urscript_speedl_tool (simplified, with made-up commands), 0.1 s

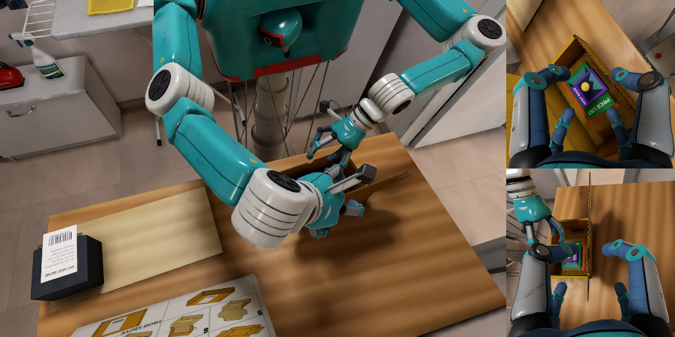R 142 436 183, 59 72 35, -26 59 -77, 75, tips 0 -30 123, 28 0 123, 0 59 123, -58 0 123. L 173 591 366, -54 82 -20, -35 0 94, 67, tips 0 40 123, 40 0 123, 0 -40 123, -40 0 123. Base. Camera 708, -1 87 49, 100 1 0

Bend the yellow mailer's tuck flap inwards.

right: speedl(in_tool([0.000, 0.000, 0.000, 0.00, 0.00, 0.00]), a=5)
right: rq_move(124)
right: set_thumb([0.000, 0.000, 0.000])
right: set_index([0.000, 0.000, 0.000])
right: set_middle([0.000, -0.036, 0.001])
right: set_ring([0.030, 0.000, 0.003])
left: speedl(in_tool([0.000, 0.000, 0.000, 0.00, 0.00, 0.00]), a=5)
left: rq_move(119)
left: set_thumb([0.000, 0.000, 0.000])
left: set_index([0.000, 0.000, 0.000])
left: set_middle([0.000, 0.000, 0.000])
left: set_ring([0.000, 0.000, 0.000])
set_base([0.000, 0.000, 0.00])
